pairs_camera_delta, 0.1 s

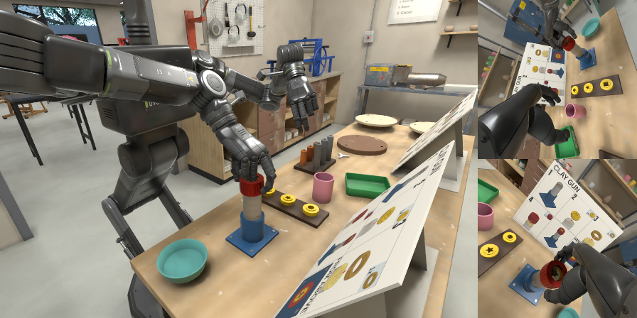R 28 51 550, 4 90 43, 80 23 -55, 63, tips 16 8 125, 24 85 126, 6 86 126, -10 40 66, -22 39 59. L 195 -107 738, 33 87 36, 16 -43 89, 58, tips 15 -10 124, 24 -83 125, 6 -83 125, -10 -40 66, -21 -39 60. Base. Camera 1247, -4 -91 -42

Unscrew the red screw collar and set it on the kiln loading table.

R: position x=+1 y=+0 z=+1 rotation rx=+0.6 ry=+26.0 rz=+12.3 grip=-1 thumb thumb_x=+0 thumb_y=+1 thumb_z=+0 index index_x=+0 index_y=+0 index_z=+0 middle middle_x=+0 middle_y=-1 middle_z=+0 ring ring_x=+0 ring_y=+0 ring_z=+0 little little_x=+1 little_y=+0 little_z=+0 | L: position x=+1 y=+0 z=+1 rotation rx=-0.1 ry=+0.0 rz=+0.1 grip=+1 thumb thumb_x=+0 thumb_y=+0 thumb_z=+0 index index_x=+0 index_y=+0 index_z=+0 middle middle_x=+0 middle_y=-1 middle_z=+1 ring ring_x=+0 ring_y=+0 ring_z=+0 little little_x=+1 little_y=+0 little_z=+0 | base forward=+0 left=+0 turn_left=+0.0
